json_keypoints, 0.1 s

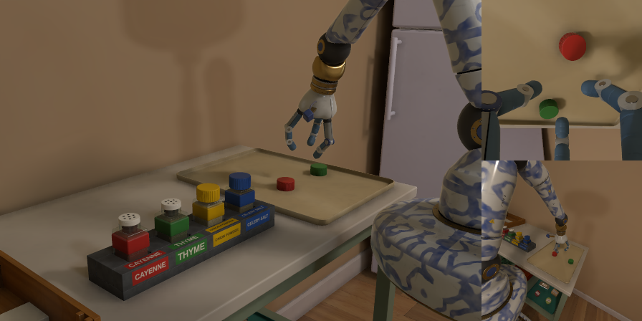R 500 -86 107, 27 -4 -96, 95 -16 27, 54, tips 0 -35 146, 30 17 147, -30 18 146. Base. Camera -204 930 444, 64 -71 -29, -74 -67 0
{"arm": {"points": [467.9, -80.7, 222.0, 465.1, -79.9, 96.5, 535.1, -91.9, 116.5], "thumb": [0.0, -34.8, 146.5], "index": [30.2, 17.2, 146.9], "middle": [-30.0, 18.1, 146.4]}, "base": [0.0, 0.0, 0.000]}

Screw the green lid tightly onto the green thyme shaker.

{"arm": {"points": [501.0, -131.3, 212.0, 478.8, -138.8, 88.7, 551.7, -133.8, 97.2], "thumb": [0.0, -34.9, 146.4], "index": [30.3, 16.7, 146.8], "middle": [-30.1, 18.0, 146.3]}, "base": [0.0, -0.1, 0.000]}
